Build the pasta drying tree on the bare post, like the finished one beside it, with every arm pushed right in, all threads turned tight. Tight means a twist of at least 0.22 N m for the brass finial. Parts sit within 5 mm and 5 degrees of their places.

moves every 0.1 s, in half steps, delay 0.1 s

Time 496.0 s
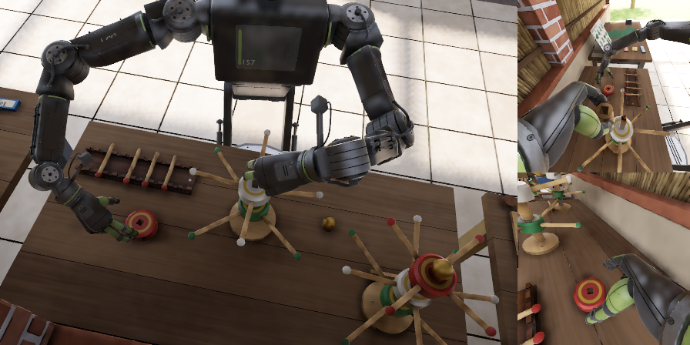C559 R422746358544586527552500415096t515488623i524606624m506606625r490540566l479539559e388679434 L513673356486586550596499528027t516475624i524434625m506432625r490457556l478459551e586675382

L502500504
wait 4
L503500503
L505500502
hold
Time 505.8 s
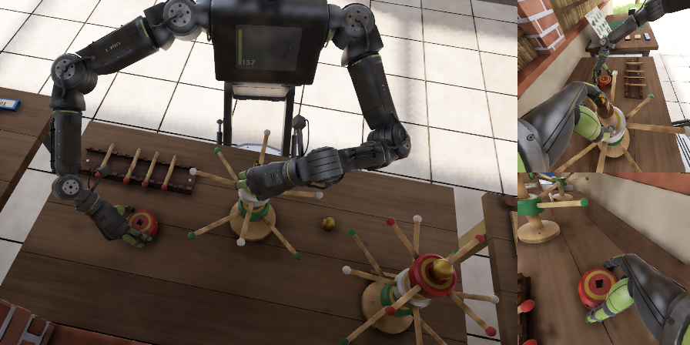C559 R428764360544586527553500415095t515492624i524601625m506603625r490540566l479539559e391687432 L510704368484589544595501531049t515486625i524422625m506422625r490459563l479461556e595698392

R501502502t500505500i500496500m500495500 L521472469497500503500r500500502l500500502
Rt500499500i500502500m500495500 L534466463493498508500
Rm500495500 L552462465485492516500l500500502
R503498503m500495500 L570458470476488524500r500501501
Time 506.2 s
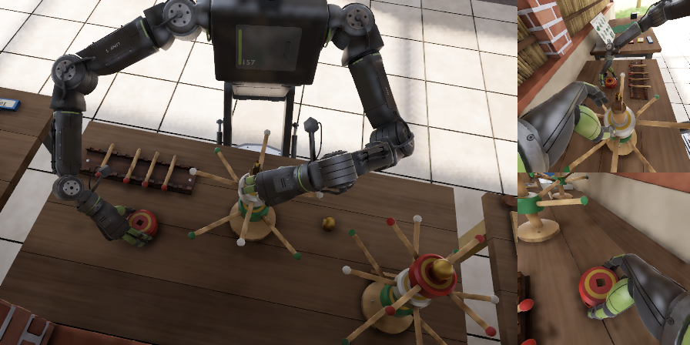C559 R428764361543586527553500415087t515496624i524599626m506597625r490540566l479539559e391688432 L515697360480589540594506533048t515485625i524422625m506422625r490459565l479461558e596694390

Rm500499500 L590454481468486530500
Rt500518502i499492502m500493500r500501499l500500499 L602452493464484532500
R501494502t501538499i499483502m500484499r500500497l500500497 L609452512463482530500
R501484502t503551494i498476502m500476497l501500497e496486500 L610454529463482526500
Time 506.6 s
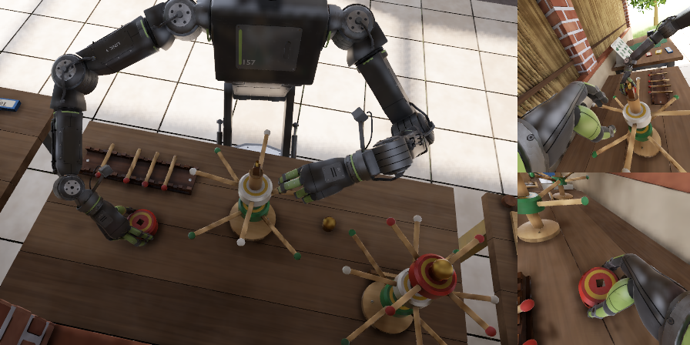C559 R428764361543586527553500415083t515499625i524597626m506595625r490540566l479539559e391688432 L535687356456589514585536538048t515485625i524422625m506422625r490460566l478461559e612697400

R504462500i498477501m500475496r500500497e491476504 L608462543464484518500
R511440499499500498500i498476501m500474496r500500497l501501497e487470510 L601470553466486513500
R524420496499498498500e486464508 L596476551469486510500
R542408492499496498500r500500497 L592482542472488506500
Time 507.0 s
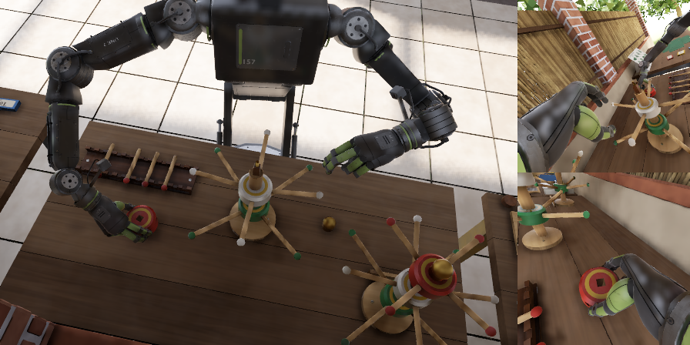C559 R430754360544586527553500415080t515500625i524596626m506595625r491540562l479540555e389683433 L557678364445582484574557536048t515485625i524422625m506422625r490460566l478461559e631700424

R559398489499492498500t503548493r499500497l500500498 L588488528474490505500
R569396486500492500500 L579492515477492506500
R575398486502492499500r500501498l500500498 L555496506485494505500
R577400487501490497500 L532500503492496501500
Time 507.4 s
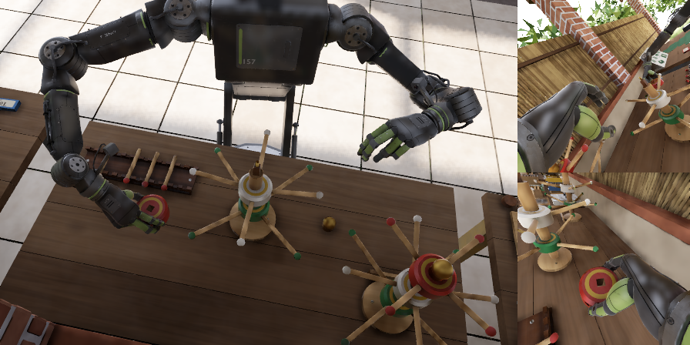C559 R443732357543586529557499418080t515500625i524596626m506595625r490540559l479540553e388676433 L575675368444574463569566529048t515485625i524422625m506422625r490460566l478461559e636704442

R580400488501490497500 L516502501496498502500
R582402487502490499500r499501499l500501499e519474454
R584404491502488499500e524470447
R586404491502488499500
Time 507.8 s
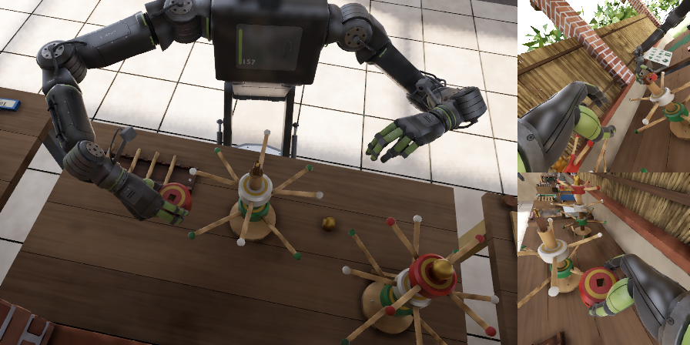C559 R461710354541585533564500423080t515500625i524596626m506595625r490541557l479540552e391672424 L578675368444573460568568528048t515485625i524422625m506422625r490460566l478461559e635707445

R589408492502488499500i499477501r500501499l500501499
R592410493500488500500
R591414498498488501500
R591420502498488501500e550458446
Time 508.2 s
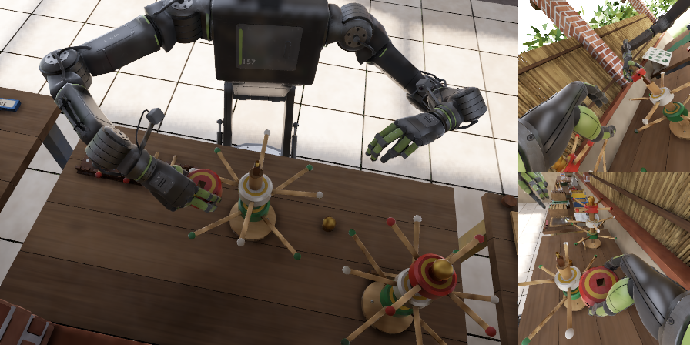C559 R480690352538585538571500429080t515500625i524596626m507595625r490542556l478542551e399666411 L578675368444573461568568528048t515485625i524422625m506422625r490460566l478461559e635707445

R577438509498490501500
R559458515498494501500
R535478515497496499500
R516492510
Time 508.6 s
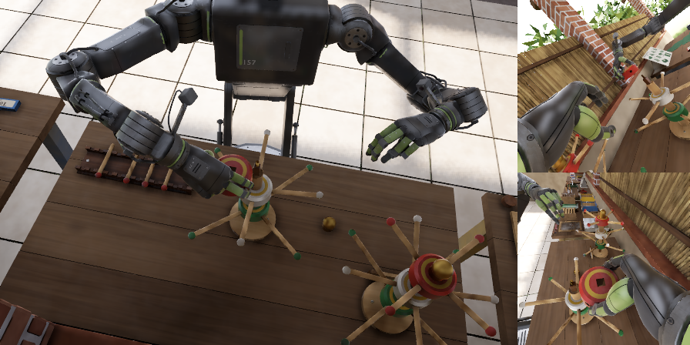C559 R496678354534586539575500434080t515500625i524596626m507595625r490542556l478542551e408658401 L578675368444573461568568528048t515485625i524422625m506422625r490460566l478461559e635707444

R502498505
hold
R499500503
hold
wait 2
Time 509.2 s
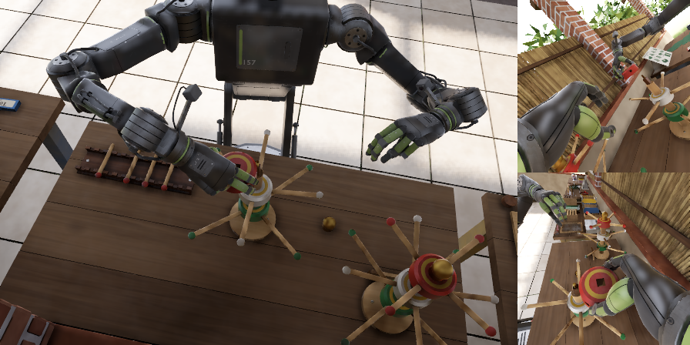C559 R497678355534585539576499435080t515500625i524596626m507595625r490542556l478542551e409658401 L578675368444573461568568528048t515485625i524422625m506422625r490460566l478461559e635707444

hold
L498500501
L496498500
L496498502
Rt504547493m499474497r500501499
L499500503
R499498503501500502500
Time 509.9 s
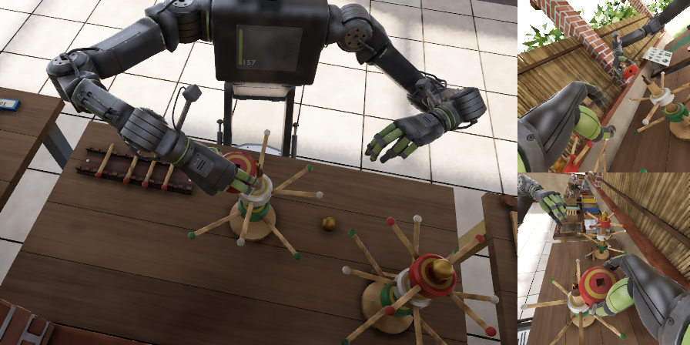C559 R497678355534585539576499434080t515500625i524596626m506595625r490542556l478542551e409658401 L578675368444573461568568528048t515485625i524422625m506422625r490460566l478461559e635707444

hold
R506500508
R512502517
R525506530498500501500
